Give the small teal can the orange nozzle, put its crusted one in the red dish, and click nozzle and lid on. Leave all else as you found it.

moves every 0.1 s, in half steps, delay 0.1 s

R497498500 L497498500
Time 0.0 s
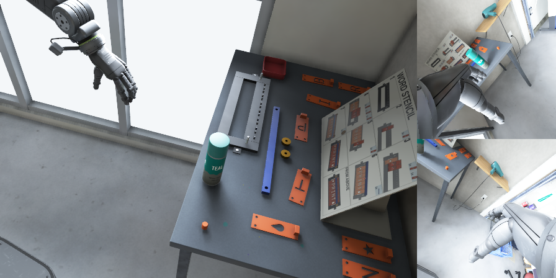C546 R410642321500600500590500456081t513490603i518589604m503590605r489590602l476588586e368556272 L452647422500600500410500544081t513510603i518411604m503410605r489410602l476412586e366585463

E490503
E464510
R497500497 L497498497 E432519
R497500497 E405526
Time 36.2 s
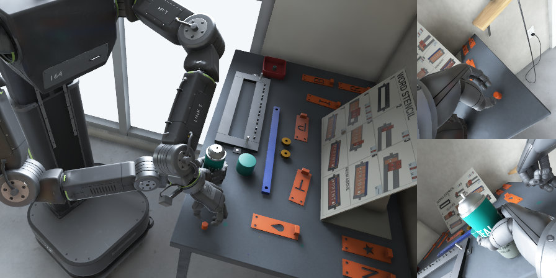C546 R526680399564515575576500435020t513522603i518557604m504553605r490559601l477569591e407677370 L519685357500600500403500523025t512479604i520442605m506442605r492466555l482467550e506607431

L498534502
hold
hold
hold
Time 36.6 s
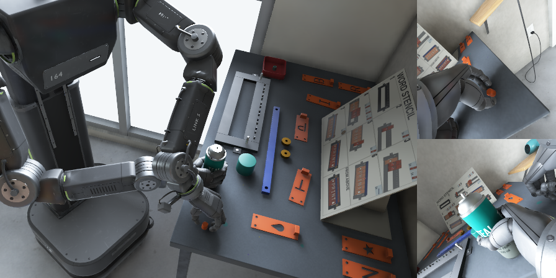C546 R526680399564515575576500435020t513522603i518557604m504553605r490559601l477569591e407678370 L519691357500600500403500523025t512479604i520442605m505441605r492466555l482467550e506613431

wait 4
L498496502
hold
hold
Rm500497498l501497500
hold
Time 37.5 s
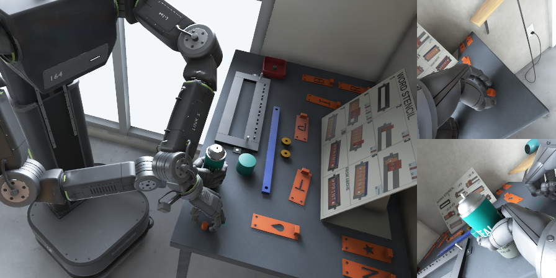C546 R526680399564515575576500435020t513522603i518557604m504553604r490559601l477568591e407678370 L519690357500600500403500523025t512479604i520442605m505441605r492466555l482467550e506613431

hold
Lt500496500i500504500m500505500
hold
Lt500496500m500505500
Lt500497500i500504500m500505500
Lt500497500m500505500
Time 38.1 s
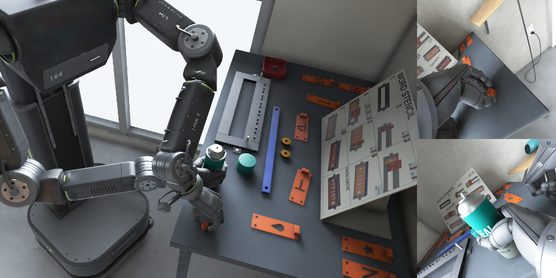C546 R526680399564515575576500435020t513522603i518557604m504553604r490559601l477569591e407678370 L519690357500600500403500523016t513475604i520446605m505447605r492466555l482467550e506613431

Lt500497500i500504500m500505500
Lt500497500i500504500m500505500
Lt500501500i500504500m500501499
Lt500497499i499500500m500502499
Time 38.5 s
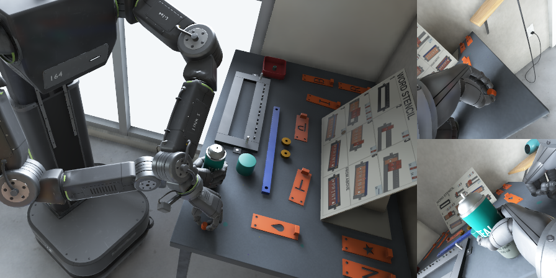C546 R526680399564515575576500435020t513522603i518557604m504553604r490559601l477569591e407678370 L519690357500600500403500523010t513474605i521450605m505452606r492466555l482467550e506613431

Lt501489497i499503499m500505498r500500499l500500499
Lt502482494i498506498m500508497r500500497l500500498
Lt501487496i499506498m500506497l501500498
Lt501487496i499507497m499507497r500500498l501500498
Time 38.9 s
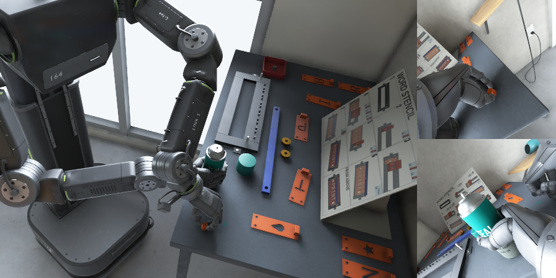C546 R526680399564515575576500435020t513522603i518557604m504553604r490559601l477569591e407678370 L519690357500600500403500523008t513471604i520449605m505453605r492466553l482467549e506613431

Li499508497r500500498l501500498
Lr500500498
Lt501486495r500500498l500500498
Li498508497r500500498l500500498
Lr500500498
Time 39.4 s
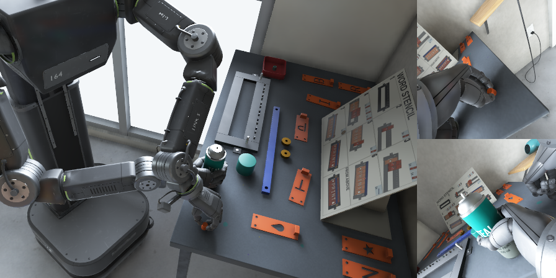C546 R526680399564515575576500435020t513522603i518557604m504553604r490559601l477569591e407678370 L519691357500600500403500523007t513471604i521450605m504454605r492467551l482467546e506613431

L500496500t501485495i498509497r500499498l500499498
L500480500
L500460502
L498432506500502500500t501485494i498510496r500499499l500499499
